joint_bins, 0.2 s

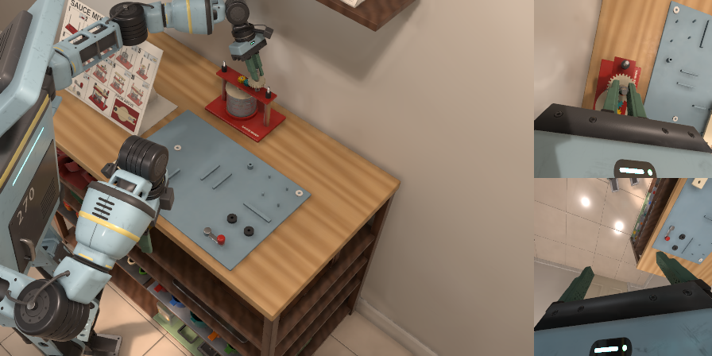R joints 110 25 -69 94 -76 115 -106, 418 -112 397, 0 1 -100, 0 100 1, 110. L joints 93 67 -80 51 104 -76 131, 526 618 204, 36 -22 -91, -51 -86 0, 15. Torso joints 513. Base. Camera 707 -810 1450, -6 63 -77, 99 15 5

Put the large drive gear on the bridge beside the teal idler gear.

128 128 128 128 128 128 128 255 126 126 129 127 129 131 127 20 128 128 128 128
